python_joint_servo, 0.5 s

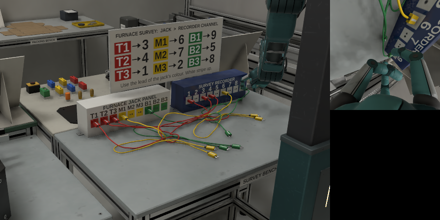R joints 45 29 72 1 -99 -31, 504 -347 80, 65 -16 -75, 73 -18 67, 37, tips 0 29 107, 22 13 152, -22 13 152. Torso joints 783. Base. Camera -776 1017 730, 76 -53 -39, -56 -82 3
arm.servo_j([0.778, 0.501, 1.256, 0.013, -1.731, -0.535])
arm.gripper.move(0.037)
arm.move_thumb(0.000, 0.029, 0.107)
arm.move_index(0.022, 0.013, 0.152)
arm.move_middle(-0.022, 0.013, 0.152)
torso.move(0.783)
base.move(0.000, 0.000, 0.000)

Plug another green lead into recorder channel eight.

arm.servo_j([0.612, 0.601, 1.041, -0.006, -1.690, 0.034])
arm.move_thumb(0.000, 0.030, 0.106)
